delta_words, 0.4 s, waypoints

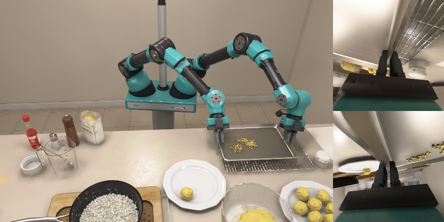R 235 846 946, 8 76 -64, 100 -7 5, 10. L 557 852 956, -13 93 -35, 99 15 5, 10. Camera 926, 0 58 81, 100 1 0

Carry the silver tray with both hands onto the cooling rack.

R right 39 down 23 near 5 tipleft 1 close 10 L right 41 down 24 near 4 cw 1 tipright 1 close 10
